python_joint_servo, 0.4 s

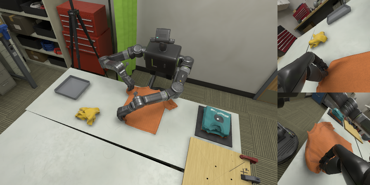R joints 77 56 -46 125 98 -83 -21, 417 -160 52, 0 -6 -100, 9 99 -6, 0, tips 15 39 125, 22 49 125, 6 49 126, -13 47 122, -27 49 109. L joints 102 2 -78 47 96 -59 -26, 684 -98 26, 0 -6 -100, -41 91 -5, 0, tips 15 -39 125, 24 -53 126, 4 -53 126, -13 -48 122, -28 -49 109. Torso joints 103. Base. Camera 1280 261 1026, -63 -25 -73, -39 92 2
right.servo_j([1.347, 0.975, -0.798, 2.182, 1.717, -1.450, -0.366])
right.gripper.move(0.000)
right.move_thumb(0.015, 0.039, 0.125)
right.move_index(0.022, 0.049, 0.125)
right.move_middle(0.006, 0.049, 0.126)
right.move_ring(-0.013, 0.047, 0.122)
right.move_little(-0.027, 0.049, 0.109)
left.servo_j([1.786, 0.026, -1.359, 0.813, 1.670, -1.022, -0.450])
left.gripper.move(0.000)
left.move_thumb(0.015, -0.039, 0.125)
left.move_index(0.024, -0.053, 0.126)
left.move_middle(0.004, -0.053, 0.126)
left.move_ring(-0.013, -0.048, 0.122)
left.move_little(-0.028, -0.049, 0.109)
torso.move(0.103)
base.move(0.000, 0.000, 0.000)

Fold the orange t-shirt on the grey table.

right.servo_j([1.499, 0.825, -0.856, 2.163, 1.691, -1.578, -0.204])
right.move_thumb(0.019, 0.071, 0.109)
right.move_index(0.019, 0.030, 0.116)
right.move_middle(0.005, 0.039, 0.121)
left.servo_j([1.765, 0.103, -1.346, 0.890, 1.744, -0.962, -0.475])
left.move_thumb(0.019, -0.072, 0.109)
left.move_index(0.019, -0.035, 0.118)
left.move_middle(0.005, -0.043, 0.121)
